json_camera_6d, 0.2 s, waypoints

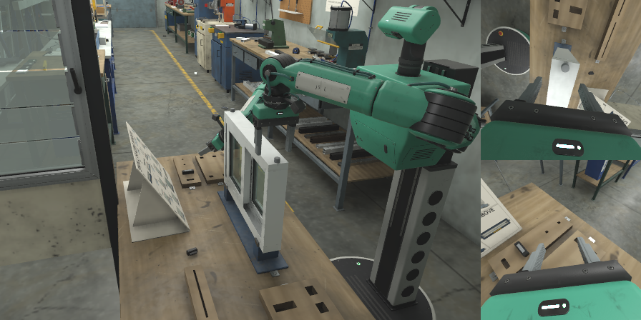R -155 -51 1632, -71 37 60, 35 -55 76, 67. L 89 -31 987, -2 90 44, -95 11 -27, 76. Base. Camera 1577, 2 -90 -44
{"right": {"position": [-0.155, -0.051, 1.632], "rotation": [-0.611, -0.747, -0.260, 0.352, -0.551, 0.756], "gripper": 0.067}, "left": {"position": [0.089, -0.031, 0.987], "rotation": [0.296, 0.427, -0.854, -0.955, 0.111, -0.275], "gripper": 0.076}, "base": [0.000, 0.000, 0.000]}

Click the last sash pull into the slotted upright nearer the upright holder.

{"right": {"position": [-0.165, -0.046, 1.623], "rotation": [-0.626, -0.773, -0.099, 0.471, -0.476, 0.743], "gripper": 0.067}, "left": {"position": [0.088, -0.031, 0.987], "rotation": [0.301, 0.428, -0.852, -0.953, 0.114, -0.280], "gripper": 0.076}, "base": [0.000, 0.000, 0.001]}
